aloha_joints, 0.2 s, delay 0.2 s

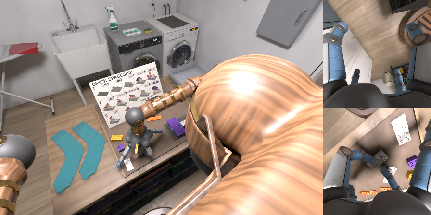R joints 74 75 -121 136 57 -81 75, 415 -282 899, 0 0 -100, 99 -11 0, 40, tips 0 -30 163, 146 0 158, 0 30 163, -146 0 157. L joints -28 76 88 116 -79 -98 4, 554 476 1067, 0 0 -100, 0 -100 0, 195, tips 0 110 179, 110 0 179, 0 -110 179, -110 0 179. Torso joints 427. Base. Head -50 48. Camera 88 -62 1669, 43 -51 -75, -76 -65 0
[-0.495, 1.334, 1.528, 2.020, -1.373, -1.710, 0.065, 1.00, 0.000, 0.110, 0.179, 0.110, 0.000, 0.179, 0.000, -0.110, 0.179, -0.110, 0.000, 0.179, 1.298, 1.316, -2.104, 2.375, 1.003, -1.409, 1.306, 0.20, 0.000, -0.030, 0.163, 0.146, 0.000, 0.158, 0.000, 0.030, 0.163, -0.146, 0.000, 0.157, 0.427, 0.000, 0.000, 0.000, -0.866, 0.844]

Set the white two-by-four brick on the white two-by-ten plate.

[-0.495, 1.334, 1.528, 2.021, -1.373, -1.710, 0.064, 1.00, 0.000, 0.110, 0.179, 0.110, 0.000, 0.179, 0.000, -0.110, 0.179, -0.110, 0.000, 0.179, 1.299, 1.301, -2.127, 2.357, 0.976, -1.398, 1.301, 0.20, 0.000, -0.029, 0.163, 0.146, 0.000, 0.158, 0.000, 0.029, 0.163, -0.146, 0.000, 0.158, 0.427, 0.000, 0.000, 0.000, -0.865, 0.844]
